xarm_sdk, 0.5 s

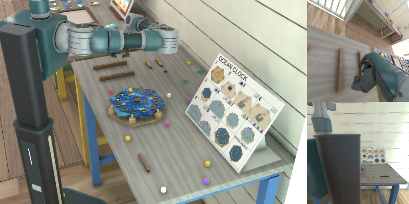R 484 -98 90, 14 -7 -99, -20 98 -10, 16, tips 17 24 106, 17 67 107, 7 43 74, -10 40 66, -21 40 59. Base. Camera -1153 -983 1049, 77 33 -55, 39 -92 0
arm.set_servo_cartesian([483.9, -98.1, 89.6, -174.3, 6.7, -167.9])
arm.set_gripper_position(138)
arm.move_thumb(16.7, 24.4, 105.8)
arm.move_index(17.4, 66.9, 106.9)
arm.move_middle(6.6, 43.2, 73.7)
arm.move_ring(-9.9, 40.2, 65.6)
arm.move_little(-21.2, 39.6, 59.0)
base.move(0.0, 0.0, 0.0)

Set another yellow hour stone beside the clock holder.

arm.set_servo_cartesian([543.6, -175.8, 78.7, -172.0, 13.4, -189.2])
arm.set_gripper_position(148)
arm.move_thumb(16.7, 24.4, 106.8)
arm.move_index(16.4, 68.9, 107.9)
arm.move_middle(6.6, 43.2, 73.8)
arm.move_ring(-9.9, 40.2, 66.6)
arm.move_little(-20.9, 39.6, 59.1)
base.move(0.0, 0.1, 0.0)
